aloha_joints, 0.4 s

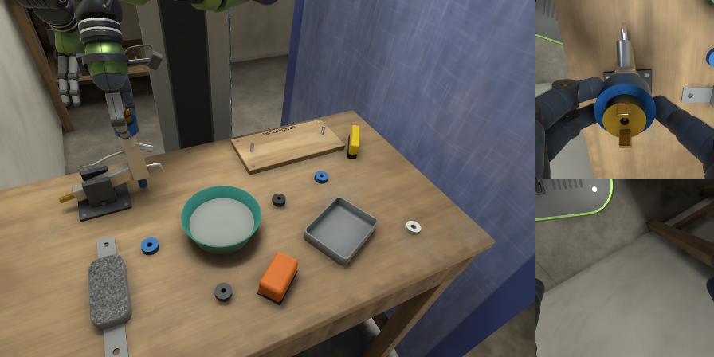R joints 0 -42 122 0 -110 0, 155 -221 106, 18 0 -98, 98 0 18, 126, tips 0 -75 146, 12 74 147, -12 74 147. L joints -49 -1 104 -34 -84 -120, 394 -45 179, -1 0 -100, 97 24 -1, 34, tips 0 28 144, 12 -24 146, -12 -24 146. Torso joints 816. Camera 923 180 563, -71 6 -70, 3 100 6
[-0.847, -0.014, 1.814, -0.598, -1.461, -2.090, 0.27, 0.000, 0.028, 0.144, 0.012, -0.024, 0.146, -0.012, -0.024, 0.146, -0.006, -0.741, 2.136, 0.002, -1.915, 0.007, 1.00, 0.000, -0.075, 0.146, 0.012, 0.074, 0.147, -0.012, 0.074, 0.147, 0.816]

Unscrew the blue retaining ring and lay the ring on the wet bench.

[-0.860, 0.132, 1.653, -0.708, -1.950, -1.454, 0.15, 0.000, -0.002, 0.132, 0.012, -0.001, 0.137, -0.012, 0.000, 0.137, -0.007, -0.741, 2.136, 0.002, -1.915, 0.008, 1.00, 0.000, -0.075, 0.146, 0.012, 0.074, 0.147, -0.012, 0.074, 0.147, 0.816]
